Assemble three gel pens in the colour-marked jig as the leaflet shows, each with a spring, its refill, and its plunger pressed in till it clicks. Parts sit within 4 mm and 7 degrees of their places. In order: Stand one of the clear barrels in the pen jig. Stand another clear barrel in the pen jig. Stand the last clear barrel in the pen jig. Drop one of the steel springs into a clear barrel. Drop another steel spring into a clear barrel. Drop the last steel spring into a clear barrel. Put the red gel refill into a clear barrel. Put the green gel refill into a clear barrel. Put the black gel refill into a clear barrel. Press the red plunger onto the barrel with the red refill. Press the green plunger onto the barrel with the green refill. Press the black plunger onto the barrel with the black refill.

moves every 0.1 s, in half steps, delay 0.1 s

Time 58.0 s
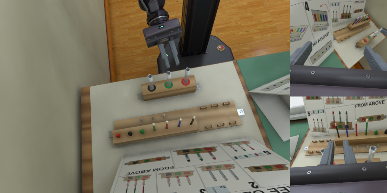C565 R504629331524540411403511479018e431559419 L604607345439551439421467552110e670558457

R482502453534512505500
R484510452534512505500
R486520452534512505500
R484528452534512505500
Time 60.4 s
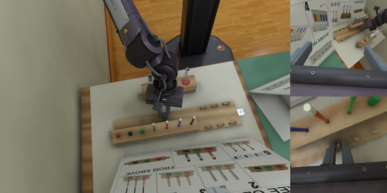C565 R496666306495595468401500515006e457580391 L604607345439551439421467552110e670558458

hold
hold
hold
R500476502500498500500
R503454505500494500500
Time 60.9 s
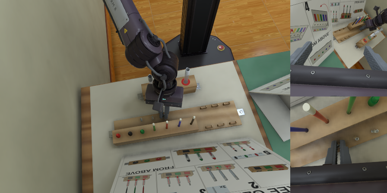C565 R496666306495595469401500515005e456580391 L604607345439551439421467551110e670558458

R515436522500488500500
R528426539500482500500e485496517
R537424552502480500500e491500518
R540426557502482502500e497502513
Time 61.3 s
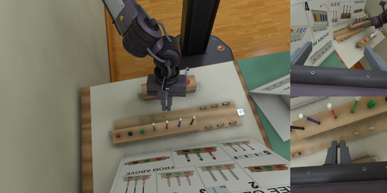C565 R501651312499595468400500504005e452578395 L604607345439551439421467552110e670558458

R543430559500484502500e504506507
R545436562500484500500e506506499
R548442564502482500500e496490480
R545452560502480500500e489474466
